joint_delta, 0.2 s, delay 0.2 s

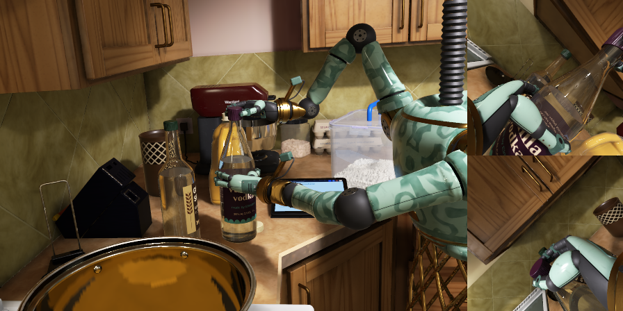R joints 166 18 -16 130 -34 59 96, 482 -224 1275, 71 71 3, 71 -71 -1, 28, tips 7 15 104, 16 55 105, 3 57 106. L joints 71 -6 86 68 -32 33 17, 490 -218 1118, 16 -99 0, -99 -16 0, 81, tips 12 14 101, 18 -85 105, 4 -84 105. Torso joints 786. Camera 514 840 1448, -2 -97 -26, -100 4 -7

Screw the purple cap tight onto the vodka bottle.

R504451522535608525467485t510540483i501474488m501486494 L499484490528548597456489t502459503i499529501m500521498
